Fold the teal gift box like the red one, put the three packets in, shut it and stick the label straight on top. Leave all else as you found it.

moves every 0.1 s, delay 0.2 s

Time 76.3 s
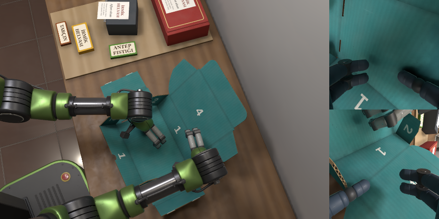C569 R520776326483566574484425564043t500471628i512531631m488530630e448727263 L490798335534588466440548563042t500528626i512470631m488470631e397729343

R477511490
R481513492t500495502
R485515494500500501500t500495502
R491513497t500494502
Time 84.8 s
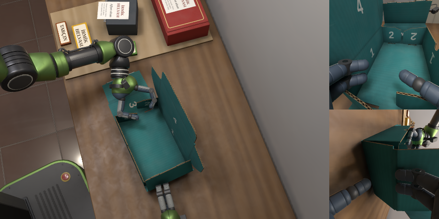C569 R499787292481537591484407534035t500472631i512524631m488524631e421738245 L484783353561532428421516440045t500531629i512470631m488468631e396726366

R491492520489500495500
R492496519485500493500
R492500518481500491500i500501501
R494503515478501489500
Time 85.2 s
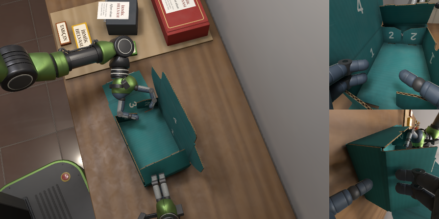C569 R496782299482544588481411541033t500474630i512525631m488524631e417739246 L484783353561532428421516440045t500531629i512470631m488468631e396726366

R495506512475502487500i500501501
R497508508473503485500
R498509506473503483500
R498511505474503482500i500500501
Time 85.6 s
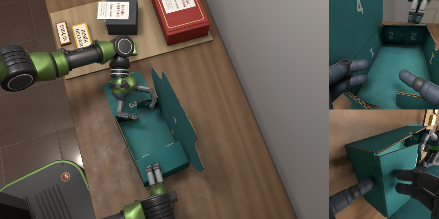C569 R494783303490566574472427562033t500475630i512525631m488524631e413740247 L484783353561532428421516440045t500531629i512470631m488468631e396726366

R499512504476504481500
R499513503479504480500i500498500
R500515502481504480500
R500518501484503481500
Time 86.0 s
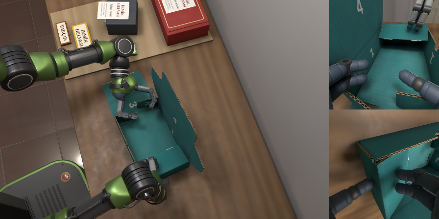C569 R493786304508586550462456582033t500475630i512526631m488524631e409740248 L484783353561532428421516440045t500531629i512470631m488468631e396726366

R501518500487502482500i500497500
R500518500490501483500
R500516500492501486500
R500511500495501491500i500497500
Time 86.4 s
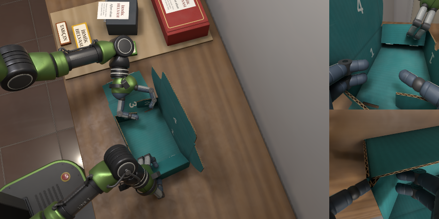C569 R494791304530590531459483589033t500475630i512526631m488524631e405740246 L484783353561532428421515440045t500531629i512470631m488468631e396726366

R501506500i500497499
R501503500499500498500
hold
hold
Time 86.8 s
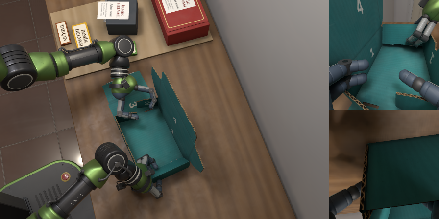C569 R494795304542588524458494591032t500475630i512524631m488524631e403740245 L484783353561532428421515440045t500531629i512470631m488468631e396726366

R502502499t500505500i500499500m500496500
R503502498t500506500m500495500
R503502497t500506500m500495500
R503501497t500499499i500499500m500495500
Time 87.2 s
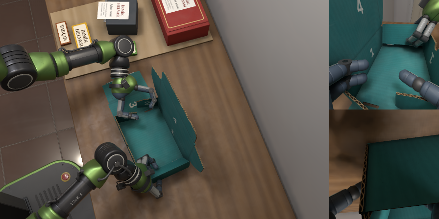C569 R494795304542587524458495591032t500475630i512524631m488524631e403740245 L484783353561532428421515440045t500531629i512470631m488468631e396726366

R503501497t500504497i500496498m500497498
R503502497t500511493i500490496m500491495
R503502496t500518489i500485493m500486492
R503501495t500516490i500484493m500484492
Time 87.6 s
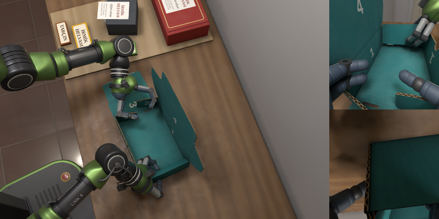C569 R494795304543587524458495591027t500479629i512525631m488521632e403740245 L484783353561532428421515440045t500531629i512470631m488468631e396726366

Rt500514492m500484493
Rt500512494i500486494m500484493
hold
Ri500487494m500484492
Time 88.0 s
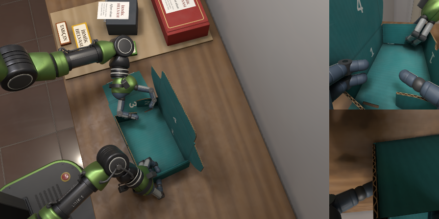C569 R495795303542587524458495591015t500488625i512520630m488518630e403740245 L484783353561532428421515440045t500531629i512470631m488468631e396726366

hold
hold
L496510497
L497502497
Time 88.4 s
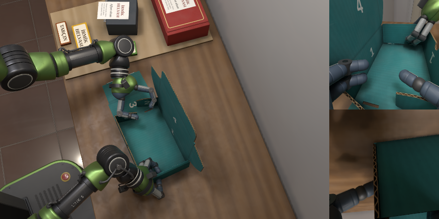C569 R495795302542587524458495591013t500488625i512519630m488517630e403740245 L484783353561532428421515440045t500531629i512470631m488468631e396726366

L497491495500500495500
Rt500511495i500487493m500484491 L500480484508504489500
R500499499500500500500t500510496i500489494m500485492 L503471472518508483500
R498499498t500507499i500492496m500488494 L507473466522512480500t500501500
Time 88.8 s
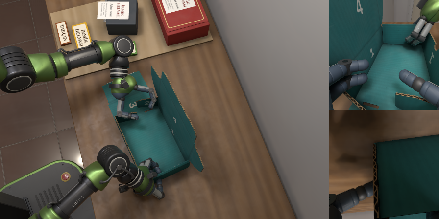C569 R496796302542587524458495591012t500488625i512518630m488516630e403740245 L484782352562532428422517440045t500531629i512470631m488469631e394727365

L510482468522513481500
L514490472520513483500
Rt500507496 L516493474520513483500
L518494474519513483500
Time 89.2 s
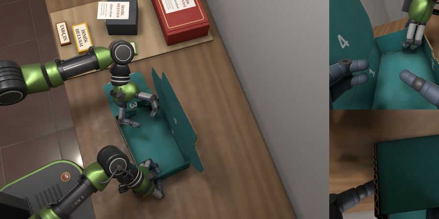C569 R495795302542587524458495591012t500488627i512517630m488516631e403740244 L487774342559537428422547459045t500532629i512470631m488470631e388732357

L518495474519514483500
L518495474518514483500
L518495474518513483500
L518496473518513482500
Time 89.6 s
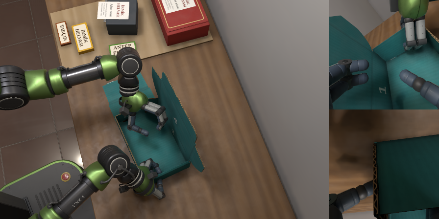C569 R496795302542588524458495591012t500488627i512517630m488516631e403740244 L493772333556542428429569486045t500532629i512470631m488470631e391731353

L518496473518514482500
L519496474517514482500
L519496474517514482500
L518497474516514481500
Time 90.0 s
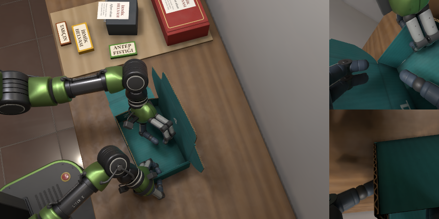C569 R495795302542587524458495591012t500488627i512517630m488516631e403740244 L500771323553546428446583513045t500532629i512470631m488470631e394730349

L517498475516514481500
L517498476516513480500
L518498475516514480500
L522502467519516479500
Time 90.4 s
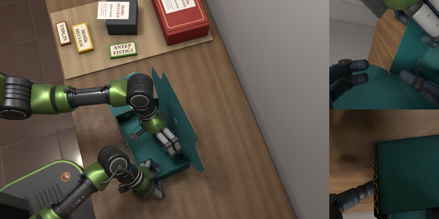C569 R496795302542588524458495591012t500488627i512517630m488516631e403740244 L506770315551548428470588537045t500532629i512470631m488470631e397729345

L525506462521518480500
L518511469516514486500
Rt500507497m500488492 L509513484509507492500
Rt500508497i500491495m500487492 L501514496
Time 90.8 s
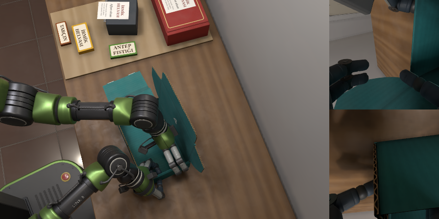C569 R495795302542588524458495591012t500488627i512517630m488516631e403740244 L515772303549552430500580559045t500532629i512470631m488470631e400727339

L498512502
L497513502
Rt500509496m500487492 L497514502t500504502
Rt500511494i500490495m500486491 L496516503t500507504
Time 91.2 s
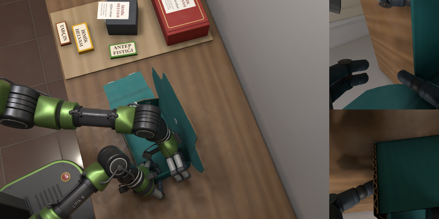C569 R496795302542587524458495591011t500487627i512517630m488515631e403740244 L516775301549553431507577563042t500528628i512470631m488470631e402726337

Rt500513493i500490494m500485490 L495518503t500511505
Rt500513492i500490494m500485490 L495520503t500514506
Rt500514493i500490495m500484490 L495520502t500518507
L495519501t500521508
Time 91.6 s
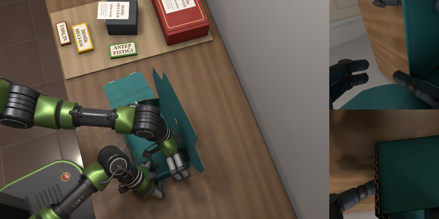C569 R496796302542588524458495591007t500489627i512513629m488513630e403740245 L516777302549554432507576565034t500520625i512470631m488470631e402725337

Rt500513493m500486491 L495518500t500525508
Ri500491496m500485490 Lt500528508
Rt500513493 Lt500531508
Lt500533508
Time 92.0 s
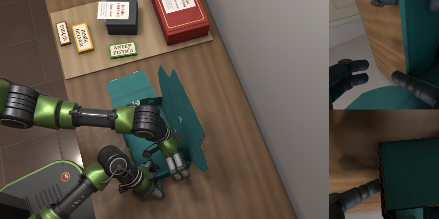C569 R495796302542588524458495591004t500491627i512512628m488511630e403740245 L516777303550554432507575565033t500519625i512470631m488470631e402725337

L495518500t500535508
Rt500510494i500492496m500486491 Lt500536508
R500498500t500507497i500495498m500489493 Lt500536507
R500497500t500503499i500498499m500491494 Lt500536506
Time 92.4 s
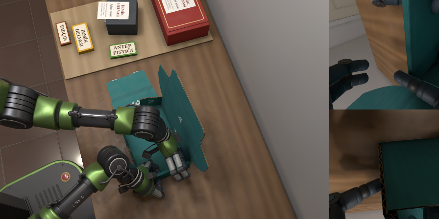C569 R495796302542587524458495591003t500491628i512512629m488511630e403740245 L516777302550554433507575566037t500523626i512470631m488470631e402725337

R500496500t500502500i500499499m500493494 Lt500536505
Rt500501500i500500499m500493495
Rm500494496
Rt500501499i500501500m500495497
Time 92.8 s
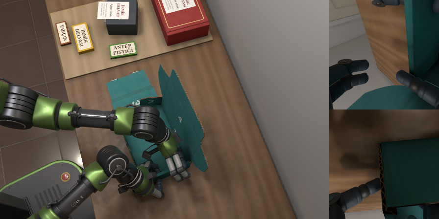C569 R495795302542587524458495591006t500490629i512513630m488512631e403740245 L516776302550555433507575566040t500526627i512470631m488470631e402725337

Rm500496497
hold
hold
Rm500496498
R502500501t500503498i500498499m500495497 L496520503
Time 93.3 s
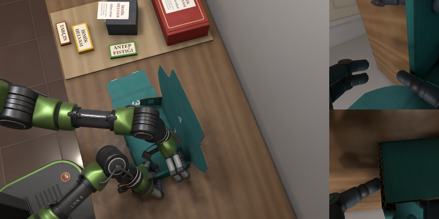C569 R495794302542587524458495591007t500489630i512514630m488512631e403740245 L516776302550555433507575566040t500527627i512470631m488470631e402725337

Rt500508494i500494497m500491494 L497512500495502502500
Rt500511492i500492496m500488493 L497503497495504502500
L498493496496504502500
R502499500t500511493i500493497 L499486497496504501500
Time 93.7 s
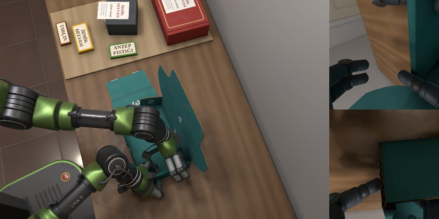C569 R495794302542587524458495591005t500490629i512512629m488512630e403740245 L516776301549555432507575566044t500530628i512470631m488470631e402725337

R506500496500501500500t500512493i500492497m500487493 L499479499t500520501
R510499491500502500500t500514491i500491496m500486492 L499473500t500513499
R515499485500504500500t500515490i500490495m500485491 L497472500t500497497
R517498482500505500500t500515489 L496477500t500487496
